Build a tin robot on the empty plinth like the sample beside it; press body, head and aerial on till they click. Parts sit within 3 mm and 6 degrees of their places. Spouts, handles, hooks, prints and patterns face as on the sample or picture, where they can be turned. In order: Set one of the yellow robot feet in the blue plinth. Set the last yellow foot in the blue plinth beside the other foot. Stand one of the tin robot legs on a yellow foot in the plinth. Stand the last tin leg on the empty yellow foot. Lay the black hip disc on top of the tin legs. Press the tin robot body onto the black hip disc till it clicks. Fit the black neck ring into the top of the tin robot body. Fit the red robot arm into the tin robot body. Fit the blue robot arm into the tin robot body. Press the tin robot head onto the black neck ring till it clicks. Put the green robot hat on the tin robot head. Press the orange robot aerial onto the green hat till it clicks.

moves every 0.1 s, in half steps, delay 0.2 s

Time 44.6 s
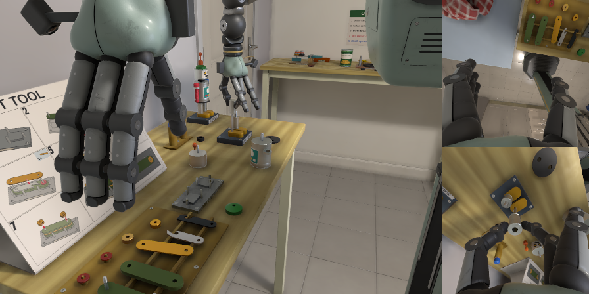C523 R506571513499600500561501421019t500480645i523592638m500517647r477592638e568469543 L481529326500600501530499595126t500576645i523426647m500426647r477426647e538436283

hold
hold
R502510500
R502524500
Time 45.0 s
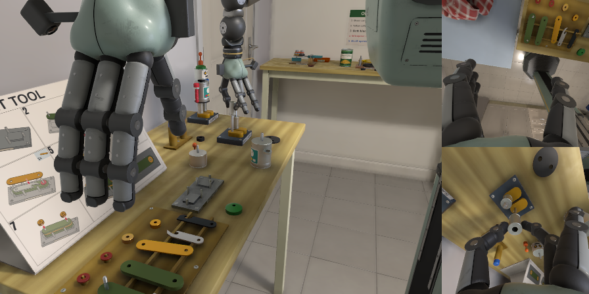C523 R506572513499600500561501421019t500480645i523592638m500517647r477592638e568470543 L481529326500600501530499595126t500576645i523426647m500426647r477426647e538436283

R502534500
R502536500
R502536500
R504534500t500506498m500491497
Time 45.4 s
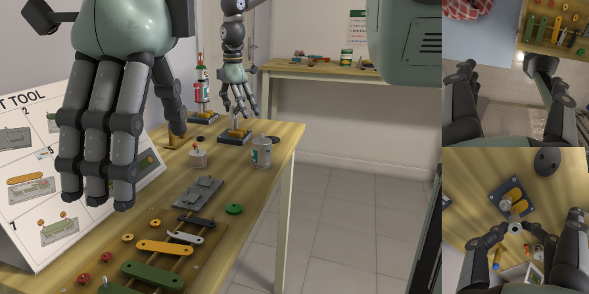C523 R506577513499600500561501421019t500480645i523592638m500517647r477592638e566472543 L481529326500600501530499595126t500576645i523426647m500426647r477426647e538436283

R504528500i500499501r500499500e494526500
R504520500t500507497i500498501m500489496r500498501e496526500
R504514502t500508497r500498501
R502508502t500509497i500498501m500487495r500495503
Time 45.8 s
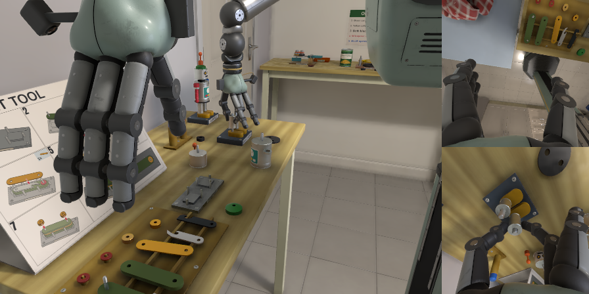C523 R506584513499600500561501421019t500480645i523592638m500517646r477591638e565477543 L481529326500600501530499595126t500576645i523426647m500426647r477426647e538436283

Rt500510497i500496502m500485495r500494504
R504500500i500495503m500484494
Ri500495503r500496502
Ri500495503r500499500
